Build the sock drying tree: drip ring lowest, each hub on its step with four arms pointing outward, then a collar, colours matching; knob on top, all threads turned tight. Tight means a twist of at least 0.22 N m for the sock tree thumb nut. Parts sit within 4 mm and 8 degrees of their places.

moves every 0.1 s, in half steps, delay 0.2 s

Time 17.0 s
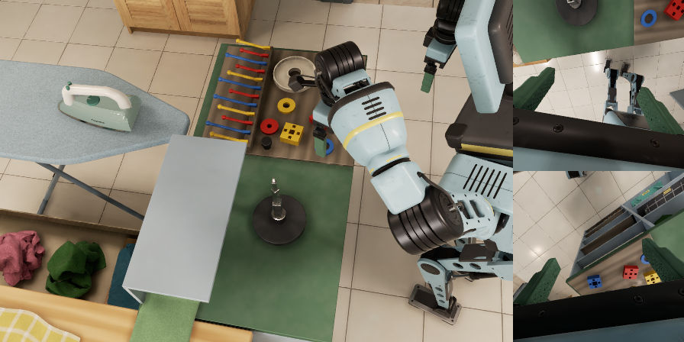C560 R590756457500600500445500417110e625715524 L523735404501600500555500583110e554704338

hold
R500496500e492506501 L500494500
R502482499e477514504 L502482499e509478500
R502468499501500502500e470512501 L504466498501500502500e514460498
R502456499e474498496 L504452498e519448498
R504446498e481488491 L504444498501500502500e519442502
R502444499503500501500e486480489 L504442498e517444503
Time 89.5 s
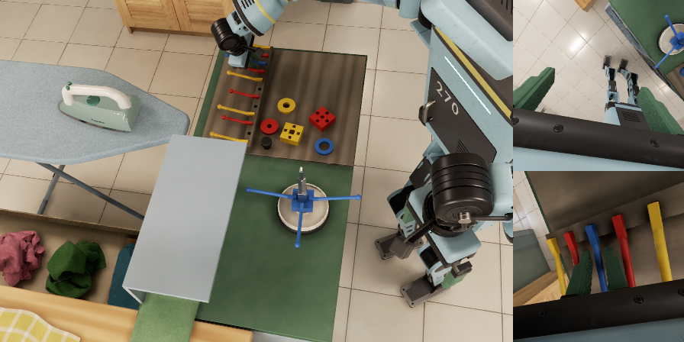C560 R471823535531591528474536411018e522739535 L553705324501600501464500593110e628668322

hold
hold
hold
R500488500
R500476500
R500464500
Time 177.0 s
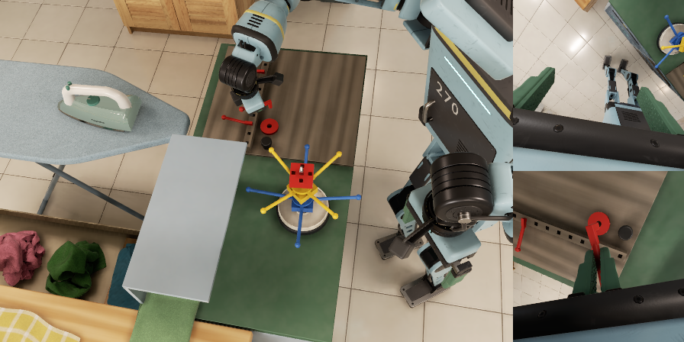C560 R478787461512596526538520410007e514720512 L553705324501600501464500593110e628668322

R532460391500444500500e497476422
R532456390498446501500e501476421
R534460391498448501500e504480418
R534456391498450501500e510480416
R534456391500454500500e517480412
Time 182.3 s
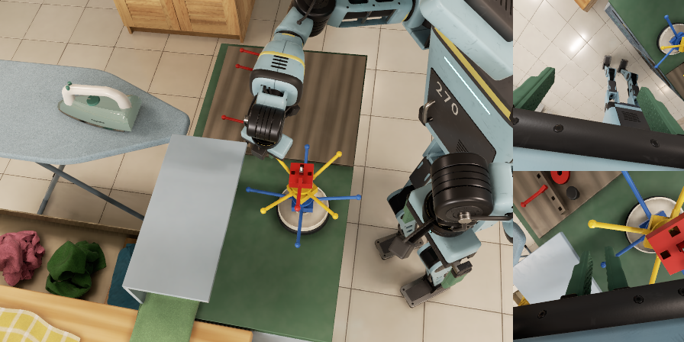C560 R481775424497596528580520443018e513714479 L553705324501600501464500593110e628668322

R454546612500544500500e491524571
R459542613500546500500e497522571
R467544615502546499500e499526573
R474544617502546499500e504524574
R481544619500544500500e508522575
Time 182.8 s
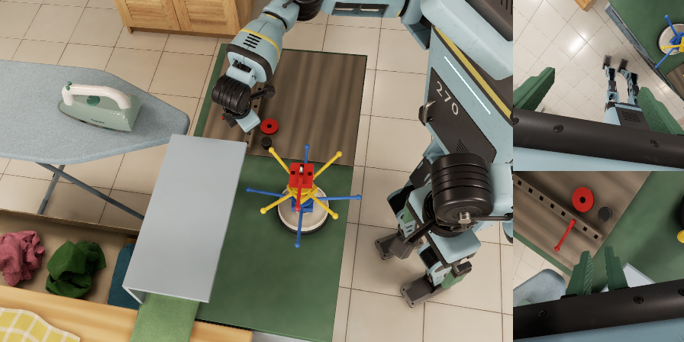C560 R470786451508596528552520417018e511720495 L553705324501600501464500593110e628668322

R485540618500544500500e514520575
R496544619500544500500e516522574
R502546620500542500500e520522573
R501540618500538500500e524520570
R503540617500536500500e526520563
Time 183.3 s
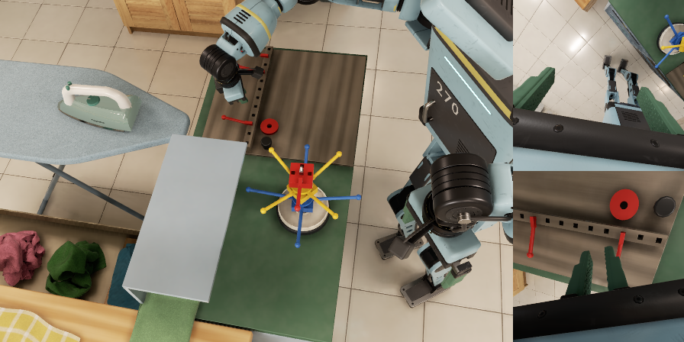C560 R466799487520596521510520402018e515727520 L553705324501600501464500593110e628668322

R507542614500532500500e524522556
R505534607500528500500e523518547
R505534594500522500500e518518534
R505530578502516499500
R502524551500510500500
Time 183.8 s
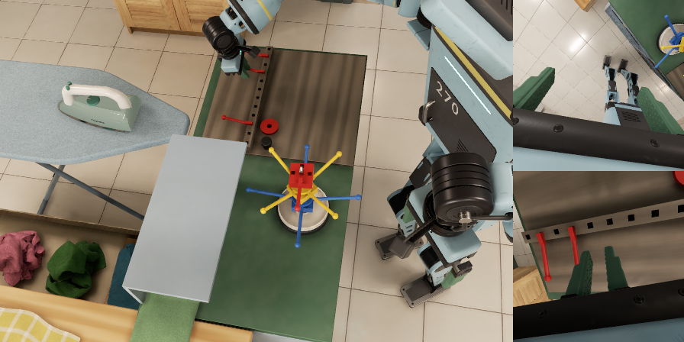C560 R467810517526596514482519404018e522733534 L553705324501600501464500593110e628668322

R505528532500504500500
R504516513
R501504504
hold
hold
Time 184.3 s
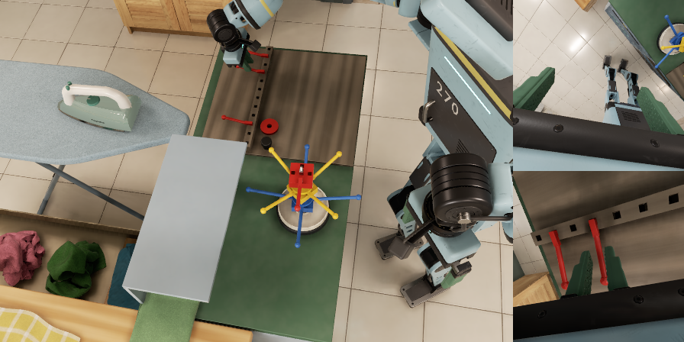C560 R468815525527596513477519405018e523735536 L553705324501600501464500593110e628668322

R504518501500502500500
R509534504
R510538506
R507530504
R505516503
hold
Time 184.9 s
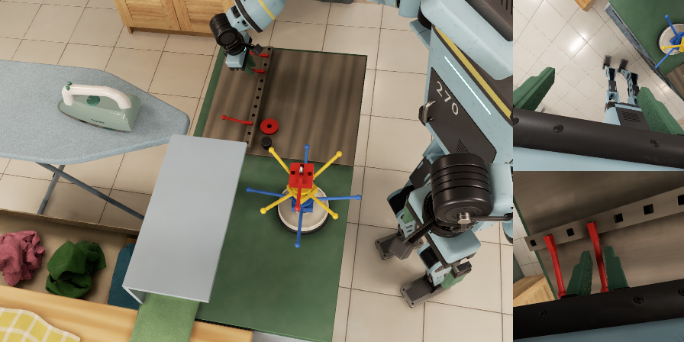C560 R469821526527596513476519405018e523738536 L553705324501600501464500593110e628668322

hold
R500500500500500500482
hold
hold
hold
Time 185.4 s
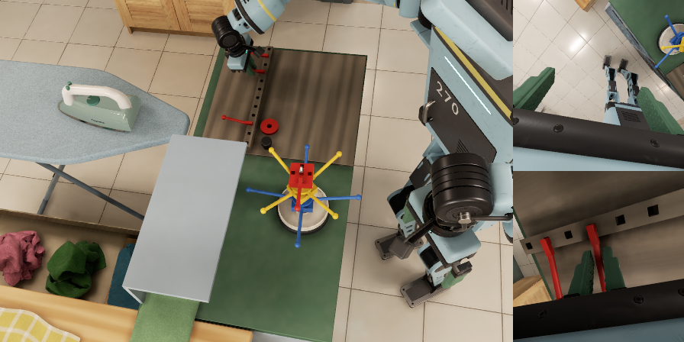C560 R470823526527596513476519405009e523738537 L553705324501600501464500593110e628668322

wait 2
R500488500
R500476500
R500466500
R503460497
R509456481500492500500
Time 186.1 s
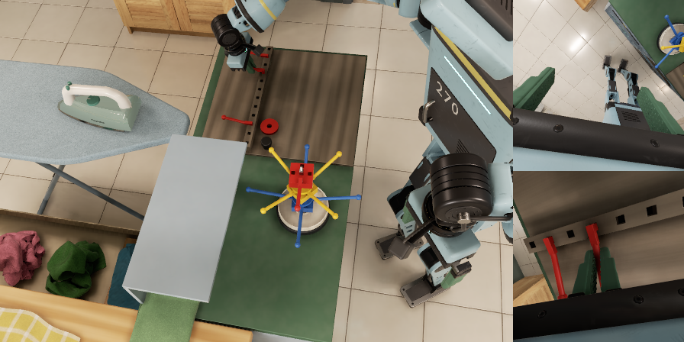C560 R469819526526596513476519405007e524736538 L553705324501600501464500593110e628668322

R516454460499482498500e507470511
R527454432500466500500e504468507
R538454411500452500500e503472503
R543452399500438500500e498474494
R544452397499430498500e492474486
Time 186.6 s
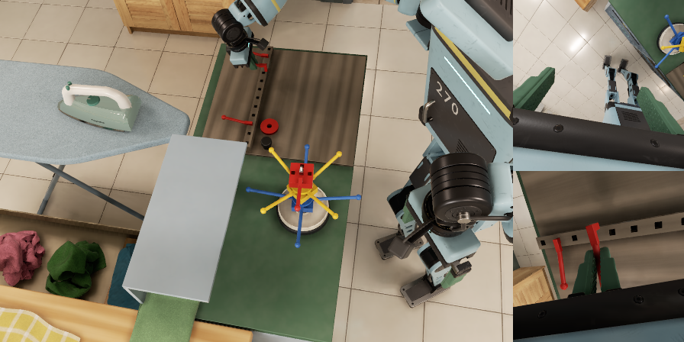C560 R473808518524596516490519402007e526731541 L553705324501600501464500593110e628668322

R540454398500426500500e485474477
R539458400500424500500e482476472
R535458403500422500500e483476467
R537460407499422498500e482476464
R535460409498424499500e483474461
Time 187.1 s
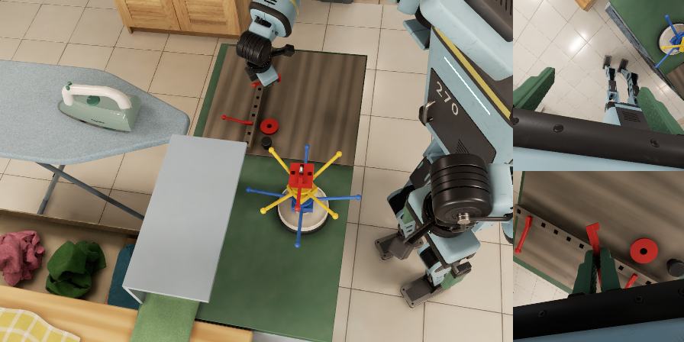C560 R485795490508596528552520417007e524723537 L553705324501600501464500593110e628668322

R533464410499424498500e482476457
R531460409498422501500e483474455
R533464410498422499500e485474454
R535464409499424498500
R537460407498424501500
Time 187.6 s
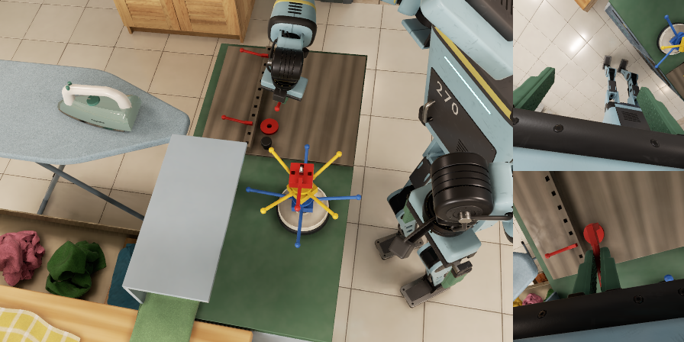C560 R494784465487596526595520475007e519716525 L553705324501600501464500593110e628668322

R538462404498422499500
R537460403499422498500
R541458400500424500500e493472438
R543456395498424499500e496472435
R546456390498424499500e497476430
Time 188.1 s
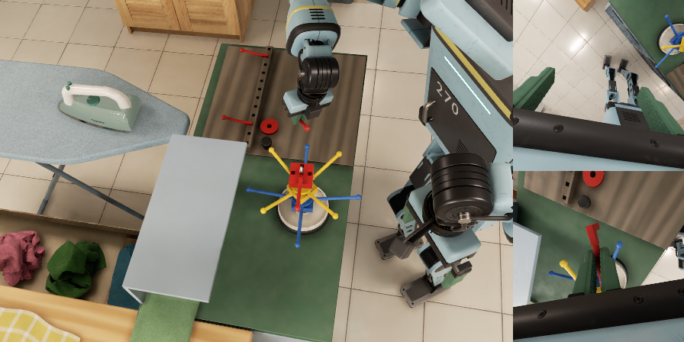C560 R506773437474596509583518552007e515708507 L553705324501600501464500593110e628668322

R548458389498426499500e500482423
R547464394500436500500e501488423
R542474403500448500500e504494426
R526510437499462498500e499512452
R506542469498474499500e491526484
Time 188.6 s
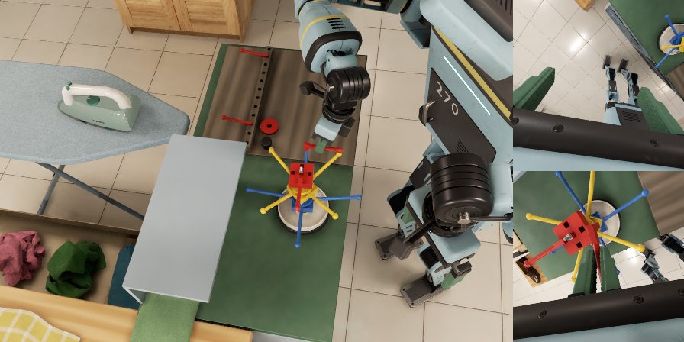C560 R519762407475596491534518593007e515704486 L553705324501600501464500593110e628667322

R488546493498486501500
R478530502
R484512502
hold
hold
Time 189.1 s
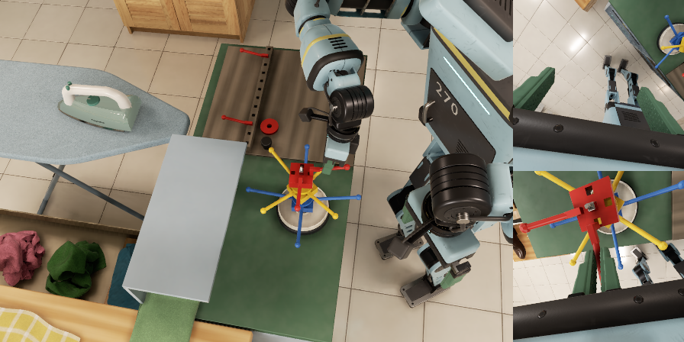C560 R518769401478596486518518597007e513709484 L553705324501600501464500593110e628668322

hold
R501506502498500499500
R501512504497498497500
R501518504
R501524502
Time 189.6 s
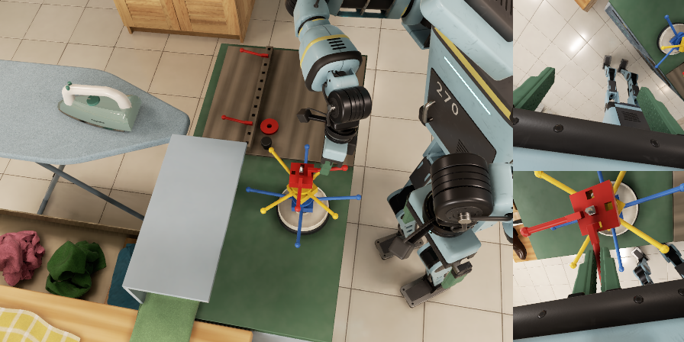C560 R518770401477596485518519597007e513709485 L553705324501600501464500593110e628668322

R501524502
hold
hold
hold
R495502504
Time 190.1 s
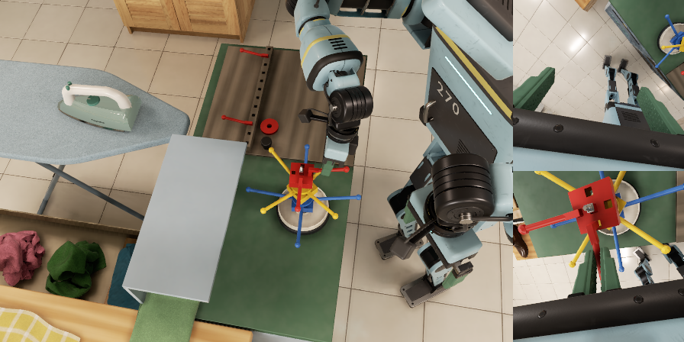C560 R519771401477596484516520597007e513710485 L553705324501600501464500593110e628668322

R495490504
R496490501
R500492500
hold
hold
